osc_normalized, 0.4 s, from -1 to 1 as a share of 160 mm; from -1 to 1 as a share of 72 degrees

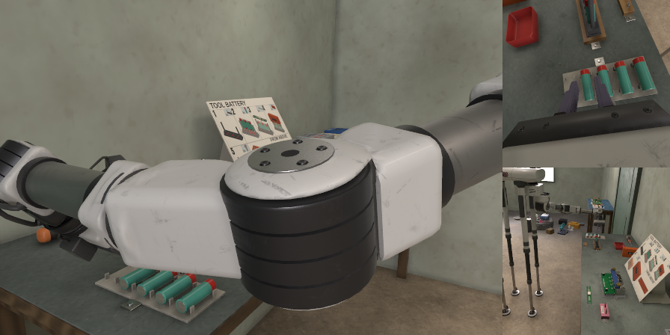R 780 141 59, 0 -69 -72, -100 0 0, 30. Base. Camera 320 520 323, 52 -83 -22, -85 -53 -1

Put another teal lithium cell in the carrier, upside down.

[0.009, -0.002, -0.045, 0.000, 0.000, 0.000, 0.46, 0.000, 0.000, 0.000]
